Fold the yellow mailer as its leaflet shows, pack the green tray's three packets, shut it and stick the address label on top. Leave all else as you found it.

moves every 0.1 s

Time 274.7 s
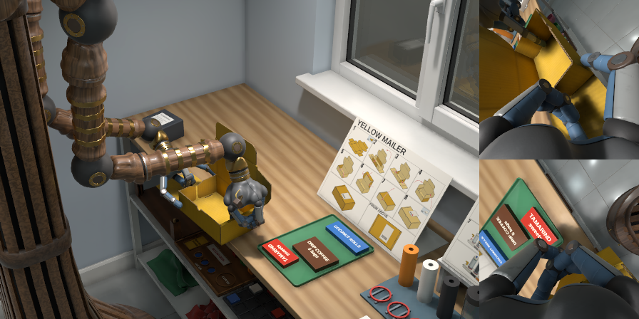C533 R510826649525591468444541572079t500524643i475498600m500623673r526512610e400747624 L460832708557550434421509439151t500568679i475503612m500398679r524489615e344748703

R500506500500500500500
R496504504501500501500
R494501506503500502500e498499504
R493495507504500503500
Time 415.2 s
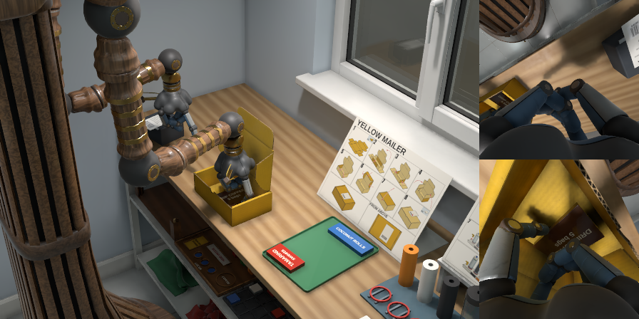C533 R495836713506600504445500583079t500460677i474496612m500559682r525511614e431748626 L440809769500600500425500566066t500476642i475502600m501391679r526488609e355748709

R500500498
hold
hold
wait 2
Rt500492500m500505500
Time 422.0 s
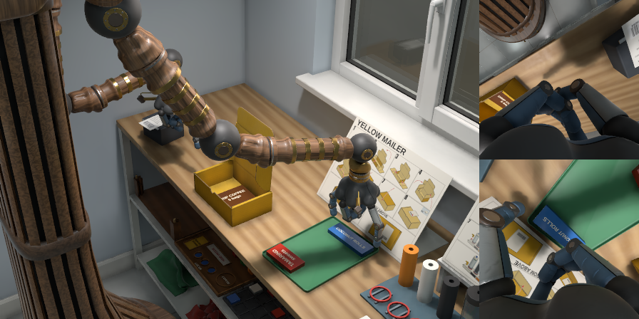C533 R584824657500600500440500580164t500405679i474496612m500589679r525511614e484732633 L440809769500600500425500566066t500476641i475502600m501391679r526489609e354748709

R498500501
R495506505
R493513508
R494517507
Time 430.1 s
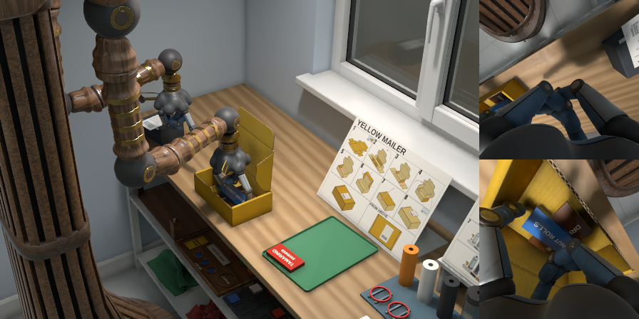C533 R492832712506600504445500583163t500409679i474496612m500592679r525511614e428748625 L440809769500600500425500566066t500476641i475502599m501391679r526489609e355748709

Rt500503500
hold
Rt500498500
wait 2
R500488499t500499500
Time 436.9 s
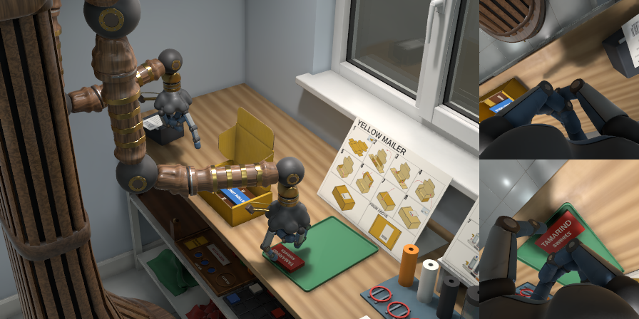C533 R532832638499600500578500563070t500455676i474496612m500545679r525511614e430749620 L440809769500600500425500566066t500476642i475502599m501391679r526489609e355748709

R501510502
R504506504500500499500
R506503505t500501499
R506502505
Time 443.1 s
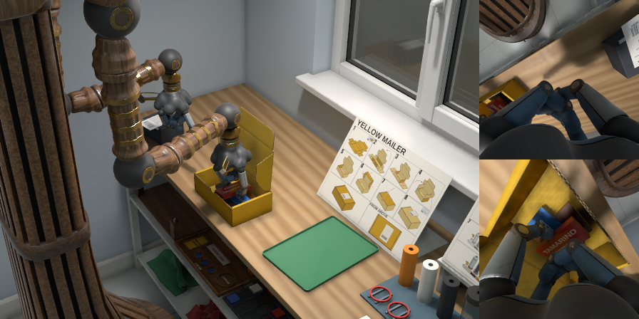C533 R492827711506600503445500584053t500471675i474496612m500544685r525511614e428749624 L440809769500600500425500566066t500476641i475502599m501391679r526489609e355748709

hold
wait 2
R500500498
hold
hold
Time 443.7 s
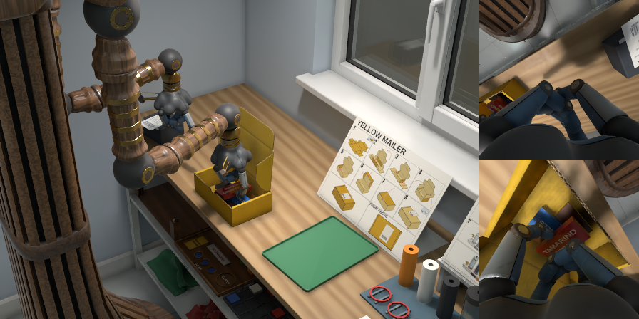C533 R493827711506600504445500584053t500472675i474496612m500544685r525511614e427749624 L440809769500600500425500566066t500476642i475502599m501391679r526489609e355748709

Rt500494500m500504499
Rm499504499
hold
Rm500504499
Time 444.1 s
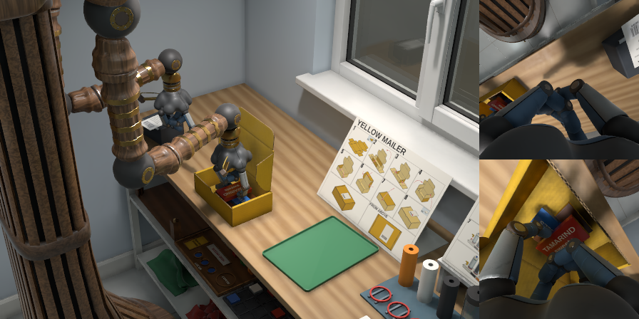C533 R493828711506600504445500584062t500466675i474496612m500548684r525511614e427749624 L440809769500600500425500566065t500476641i475502599m501391679r526489609e355748709

Rm500504499
hold
Rm500504499
Rm500504499
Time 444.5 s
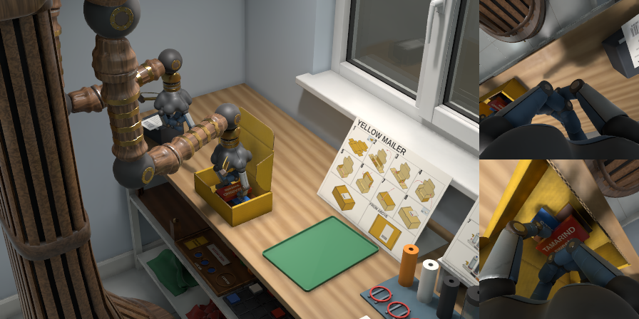C533 R493828711506600504445500584066t500466675i474496612m500551683r525511614e427749624 L440809769500600500425500566066t500476641i475502599m501391679r526489609e355748709

hold
Rm500501498
hold
Rm500498498
R499498499m500497498
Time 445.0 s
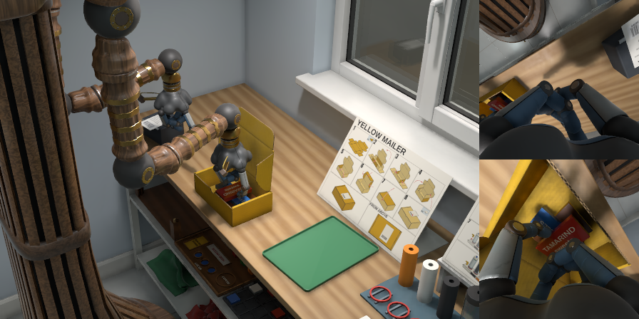C533 R493827711506600504445500584067t500466675i474496612m500552680r525511614e427749624 L440809769500600500425500566065t500476641i475502599m501391679r526489609e355748709

R499489499
R498478498
R494470493
R488468485
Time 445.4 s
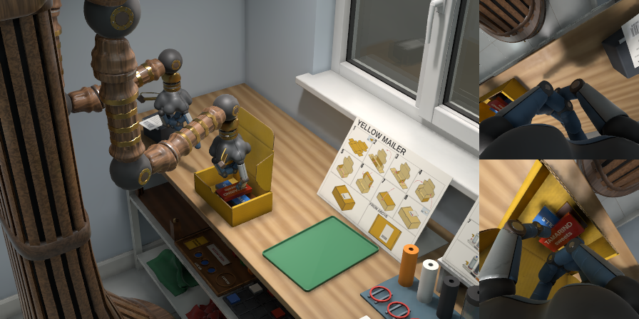C533 R491817709506600504445500584065t500466675i474496612m500550679r525511614e425749623 L440809769500600500425500566066t500476642i475502599m501391679r526489609e355748709

R481478470
R478491457500502501500e458496480
R491496449499504502500e463495485
R508496447498506502500
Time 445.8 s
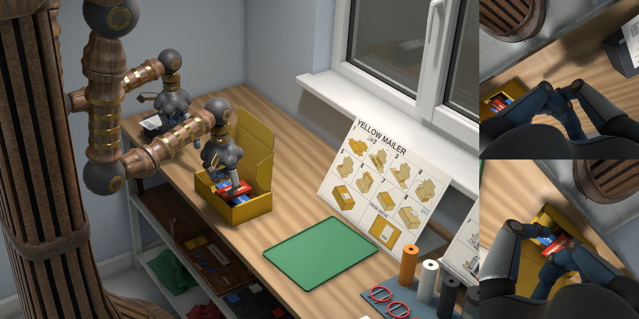C533 R486812690505600504449499586065t500466675i474496612m500550679r525511614e410747615 L440809769500600500425500566066t500476642i475502598m501391679r526489609e355748709

R519496448498508503500
R524496449498508503500
R526495450498508503500
R527495451498508502500
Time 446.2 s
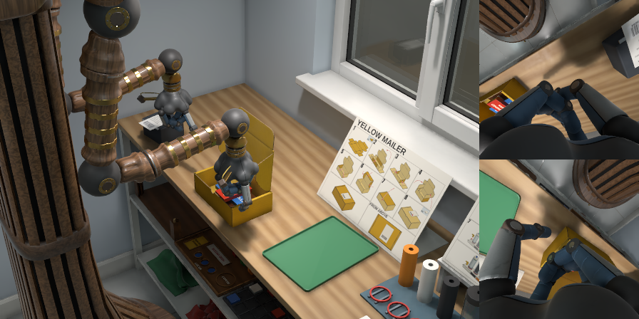C533 R497810668501600502460499592065t500466675i474496612m500550679r525511614e407747614 L440809769500600500425500566065t500476642i475502599m501391679r526489609e355748710

R527495454498507501500
R525496459499506500500
R520497468499505500500
R514498477499503500500
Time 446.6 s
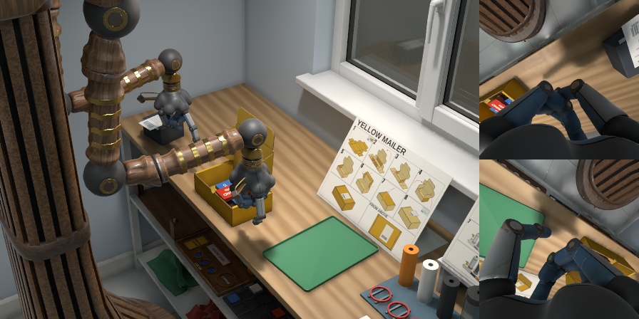C533 R507809652500600501468499595065t500466675i474496612m500550679r525511614e410747615 L440809769500600500425500566065t500476641i475502599m501391679r526489609e355748710

R507499488
hold
R499499500
hold
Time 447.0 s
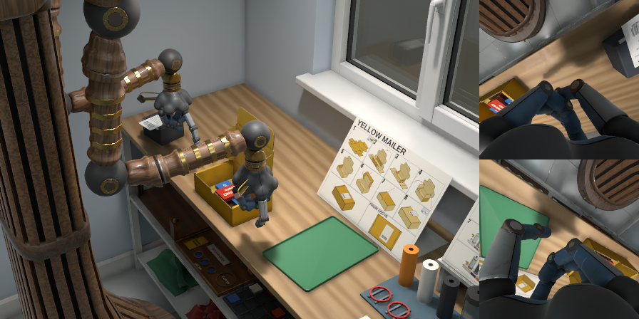C533 R509809650500600500468500595065t500466675i474496612m500550679r525511614e411747615 L440809769500600500425500566065t500476641i475502599m501391679r526489609e355748710

R499499500500501500500
hold
Rt500503503m500509501
hold
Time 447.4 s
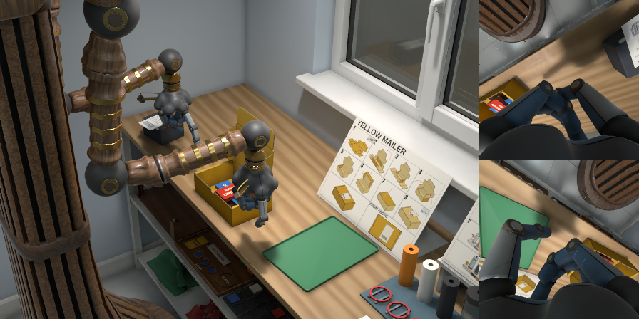C533 R509809650500600500469500595067t500467676i474496612m500554679r525511614e411747615 L440809769500600500425500566066t500476642i475502599m501391679r526489609e355748710

Rt500509497m500509501
Rt500515491m500509501
Rt500515491m500509501
Rt500513493m500509501
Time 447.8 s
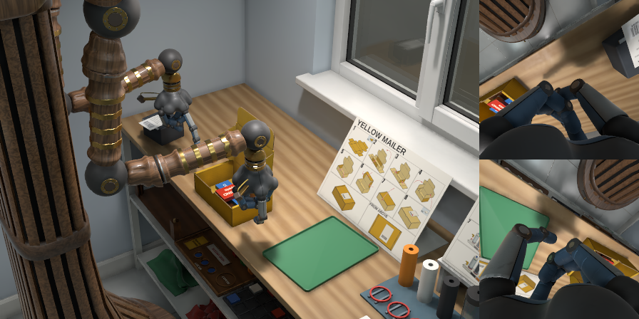C533 R509809650500600500469500595062t500482669i474496612m500565680r525511614e411747615 L440809769500600500425500566066t500476642i475502598m501391679r526489609e355748710

Rt500512493m500509500
Rt500511493m500509500
Rt500511492m500509500
Rt500511491m500509500
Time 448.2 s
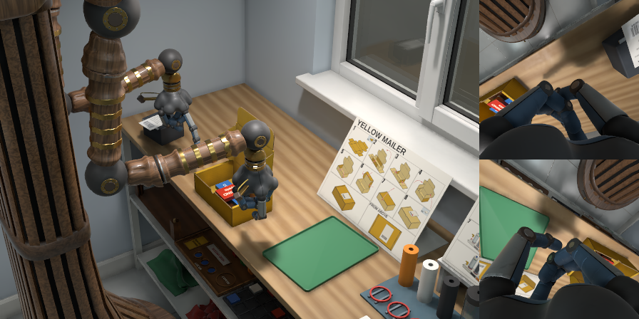C533 R509809650500600500469500595059t500496660i474496612m500575681r525511614e411747615 L440809769500600500425500566065t500476642i475502598m501391679r526489609e355748710

Rt500510492m500509499
Rt500508493m500509499
Rt500508494m500509499
Rt500508493 Lt500510516
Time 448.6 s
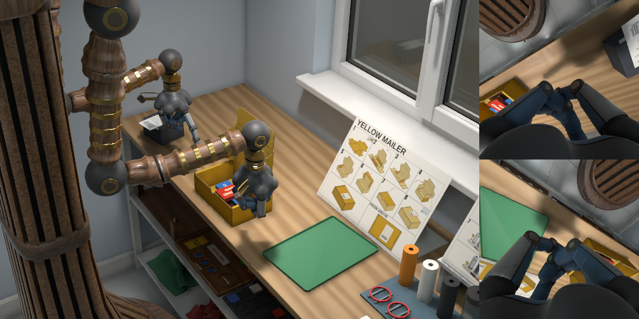C533 R509809650500600500469500595058t500508651i474496612m500585680r525511614e411747615 L440809769500600500425500566066t500476642i475502599m501391679r526489609e355748710

Rt500508492m500504500 Lt500519524
Rt500508493m500503500 Lt500520524
Rt500507494 Lt500520519i499497507r500504502
Rt500507494m500503501 Lt500515514i499497506
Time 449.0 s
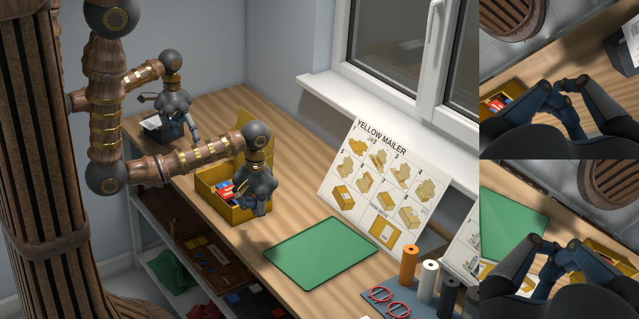C533 R509809650500600500469500595056t500513647i474497612m500589680r524512614e411747615 L440809769500600500425500566089t500499670i476503606m501391679r525489613e355748710

Rt500507493r501497499 Lt500511510
Rt500507492m500503500 Lt500506505i499497505r501505500
Rm500504500 Li499497505
Rt500508490i500503502r501497499 Li499497505
Rt500508490
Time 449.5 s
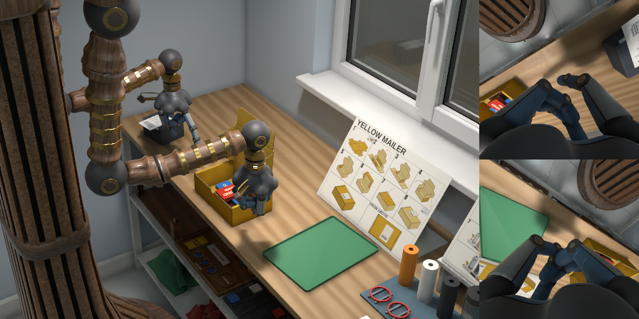C533 R509809650500600500469500595058t500516646i474498611m500594680r525513614e411747615 L440809769500600500425500566097t500507677i475503611m501391679r525489614e355748710

Rm500503500
Rt500508489i500502502m500503500r501497499
Rm500503500
Rm500503500 Lm499507502
Rm500503500 Lm499516505
Rt500508489m500503500 Lm500516505
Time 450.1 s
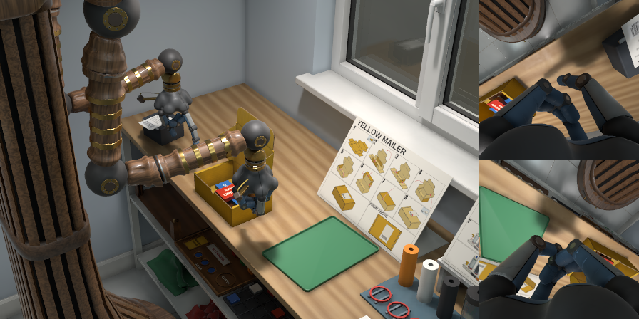C533 R509809650500600500469500595063t500517646i474498611m500599680r525513614e411747615 L440809769500600500425500566088t500507677i475504611m500400682r525489614e355748710

Rm500503500 Lm500516504
Rm500503500 Lm500516503
Rt500508488m500503500 Lm500516502
Rm500503500 Lm500516502
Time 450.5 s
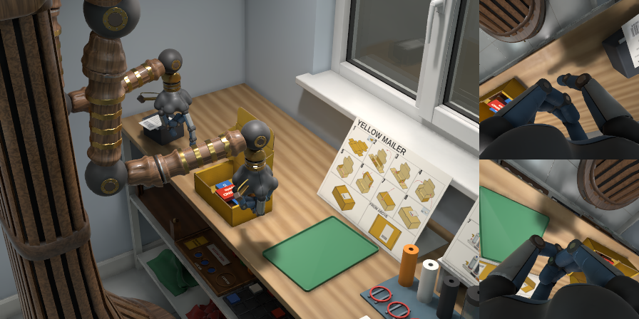C533 R509809650500600500469500595067t500517647i474498610m500603680r524513614e411747615 L440809769500600500425500566069t500507677i475504612m500419686r525489614e355748710

Rt500508488m500504499 Lm500516501
Rm500504499 Lm500516500
Rt500508489m500504499 Lm500516500
Lm500516499
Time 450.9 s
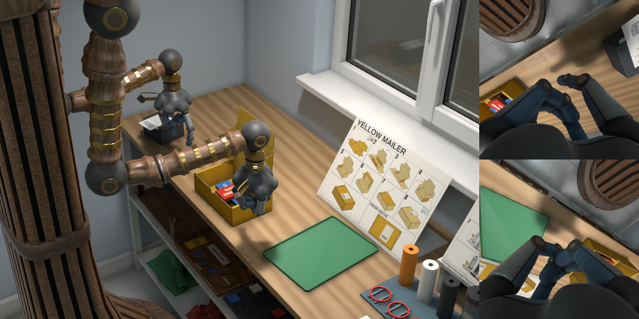C533 R509809650500600500469500595071t500518646i474498611m500608679r524513614e411747615 L440809769500600500425500566050t500507677i475504612m500437686r525489614e355748710

Rt500508488m500503499 Lm500516498
Lm500516498
R500500500500501500500m500501500 L502495496500500499500m500516497
R501501499500504501500t500508488 L506488490500501497500m500515496
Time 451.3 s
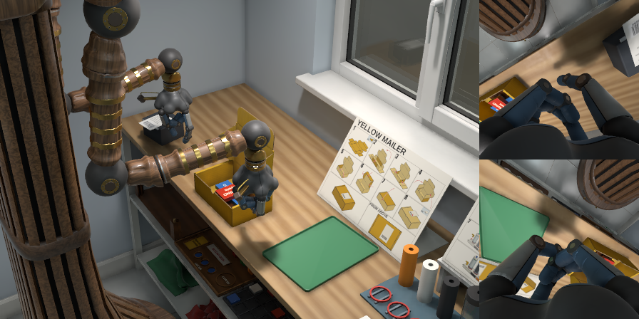C533 R509809650499600500470500595073t500517646i474498610m500610679r524513614e411748615 L441808768501600500425501566031t500507677i475504612m500456683r525489614e355748709

R503501498500507502500 L512480482501502495500m500515496
R504502498500510503500t500508489 L518471475501502492500t500499500m500515495
R504503498501512505500 L521465470501502491500t500498499m500513495
R505503499501515506500t500508488 L523462467501503490500t500498498m500513495
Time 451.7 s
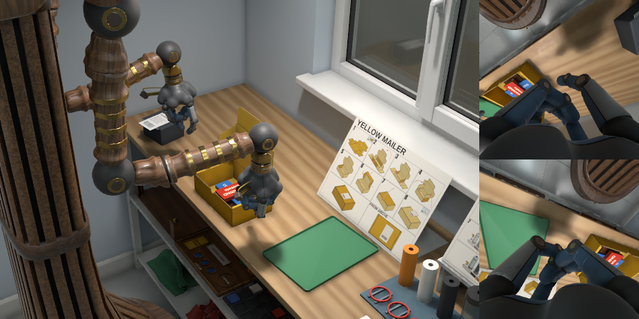C533 R511810650494600501486498599072t500518647i474498610m500610679r524513614e415748617 L450795757513599502428508569013t500506677i475504612m500473678r525489614e352747707

R506502500500517506500t500508487 L524461466500503490500m500511496
R506503501500518506500t500508487 L525461465500503490500t500499499m500510497
R506503502501518507500 L528463467501503490500m500510497
R506502504501518507500t500508489 L532465468503502491500m500510496
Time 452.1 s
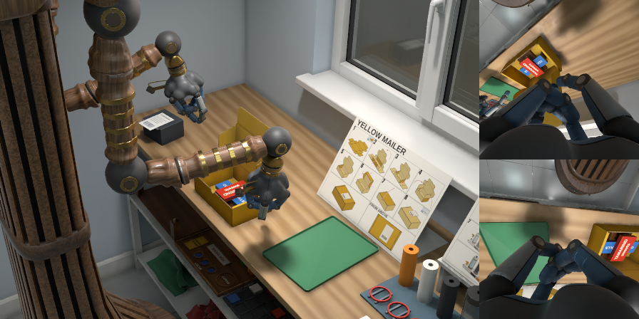C533 R513812651484599505514497599072t500518646i474498611m500610679r524513613e423749619 L463778742527596503433517572000t500505675i475504612m500486674r525489614e351747706

R507501505501519507500 L537469471504501493500m500510496
R508501506501519507500t500508488 L543474473506500495500m500510495
R508501507501519506500t500508487 L547477475507500496500m500510495
R508500508501519506500t500508487 L548479476507499497500m500511494
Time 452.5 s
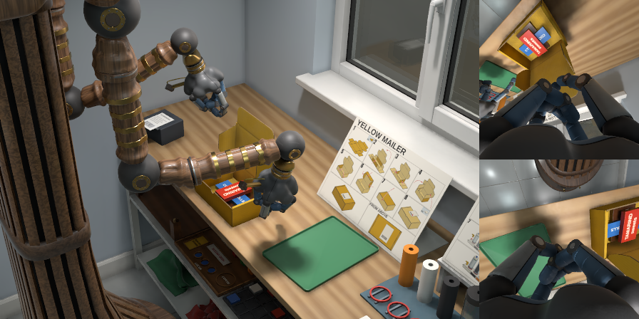C533 R517813654477597512543499590072t500518646i474498610m500610679r524513613e431748620 L483766731533593513433514573000t500507676i475504612m500491672r525489614e364748716

R508499509501518507500 L547479476508499497500m500511494
R507499509501517507500t500508489 L547479476508499497500m500511493
R507499509500515505500 L547484486506499497500m500511493
R506499508500513504500t500508488 L546493503503500498500m500512492
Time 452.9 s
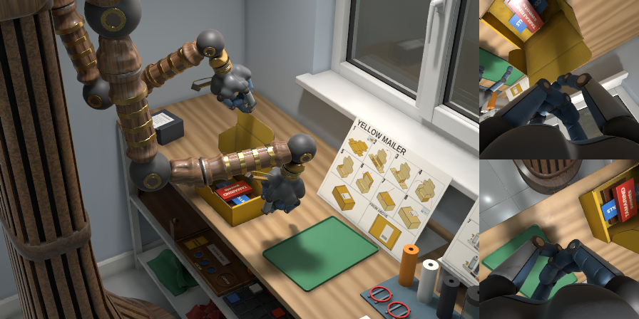C533 R521813658471594518564505577072t500518647i474498610m500610679r524513613e438748621 L505759723536590524432507573000t500508677i475504612m500493672r525489614e387746726

R505498508501511503500t500508487 L539500514
R504498506501508503500 L527503517
R501499504501505502500t500508487 L515503513m500512492
Rt500508489 L504501507500500499500
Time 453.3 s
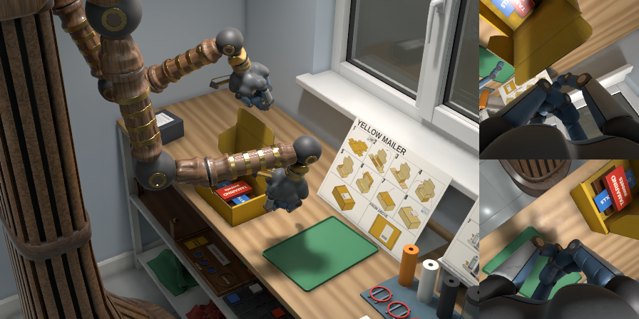C533 R522813660470593522572507569072t500518646i474498610m500610679r524513613e441748622 L516760729536590524432507573000t500508677i475504612m500494672r525489614e399742732

L499499502
R499498500t500508488 Lm500512491
Rt500508487
hold
